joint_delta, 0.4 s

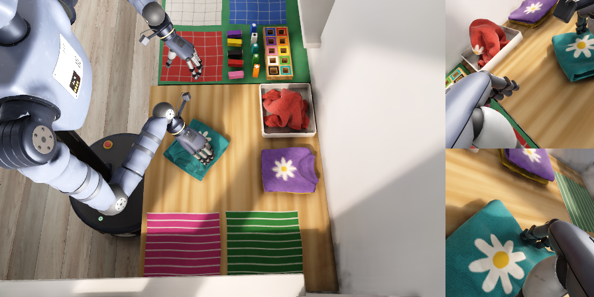R joints 17 12 -62 98 -17 -97 91, 422 -48 783, 1 -1 -100, 84 -54 1, 96, tips 16 -13 123, 21 106 124, 4 106 125, -12 107 122, -28 105 102. L joints 2 71 -39 128 40 -36 36, 371 218 885, -6 -20 -98, -91 42 -3, 96, tips 15 12 123, 21 -106 124, 4 -106 125, -12 -107 121, -27 -101 104. Torso joints 774. Base. Camera 488 -535 1985, 2 37 -93, 100 -3 1

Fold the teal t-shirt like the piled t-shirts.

R508560482541537579424500t500500500i500499500m499500500r500500500l500499500 L500499500500500500500500t500500500i500500500m500500500r500500500l499497498 B500500500
